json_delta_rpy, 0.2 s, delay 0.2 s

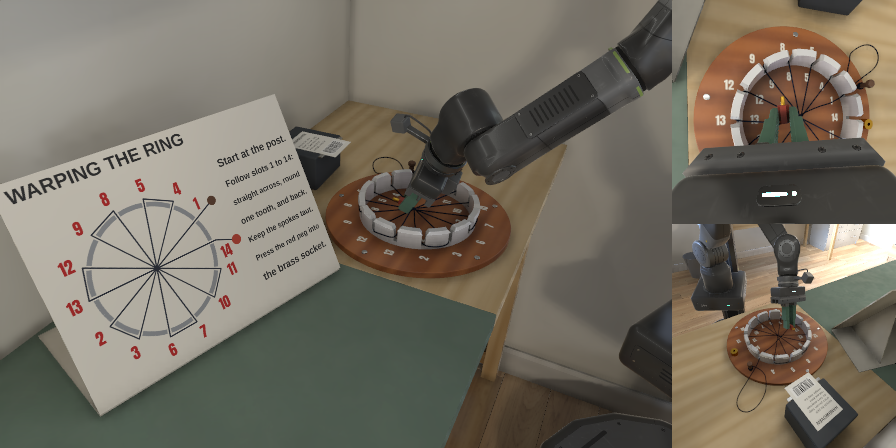R 514 323 63, 50 3 -87, 52 -81 27, 15. Camera -130 921 598, 68 -47 -56, -56 -83 1

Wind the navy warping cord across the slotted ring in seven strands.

{"arm": {"position": {"x": -0.1, "y": -1.2, "z": 1.1}, "rotation": {"roll": -0.3, "pitch": 0.4, "yaw": -0.3}, "grip": 0.00}}
